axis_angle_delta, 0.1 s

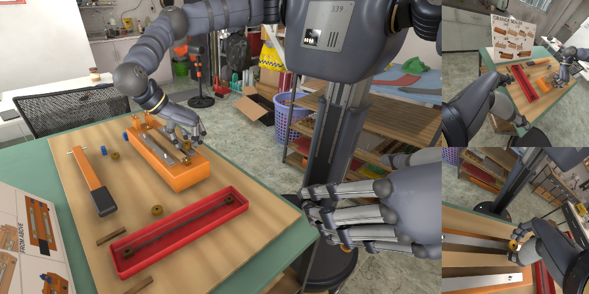R 497 -132 97, 0 0 -100, -93 37 0, 29, tips 15 24 124, 24 68 125, 6 69 126, -10 40 66, -21 39 59. L 517 297 255, -36 -74 -57, -93 31 18, 96, tips 15 12 123, 21 -106 124, 4 -106 125, -13 -107 122, -28 -104 102. Base. Camera 766 371 441, -51 -67 -54, -78 63 -3

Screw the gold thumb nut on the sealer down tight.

right position: 0.0 0.0 0.0; rotation: -0.72 -0.38 -0.58 0.2; gripper: 2.0; thumb: 0.0 0.6 0.0; index: 0.0 -0.5 0.0; middle: 0.0 -0.6 0.0; ring: 0.0 0.0 0.0; little: 0.0 0.0 0.0
left position: 0.0 0.0 0.0
base: 0.0 0.0 0.0
